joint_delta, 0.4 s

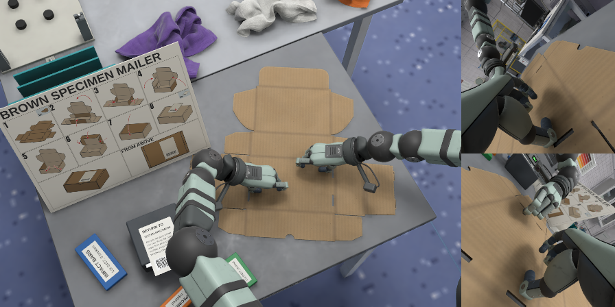R joints 91 27 48 84 -7 -10 -93, 545 -22 8, 13 28 -95, 35 88 31, 22, tips 14 16 90, 13 64 91, 5 37 62, -8 34 56. L joints 89 22 41 58 -11 -62 -111, 519 91 8, -8 -29 -95, 30 91 -30, 23, tips 13 -15 90, 14 -64 91, 5 -37 62, -8 -34 55. Torso joints 696. Base. Camera 104 294 1287, 39 -10 -92, -29 -96 -2

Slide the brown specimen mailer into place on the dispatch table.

R489484484414480364469501t500500500i500500500m500500500r500500500 L520535505618508636532500t501500500i500500500m500500500r501500500 T499 B500500500
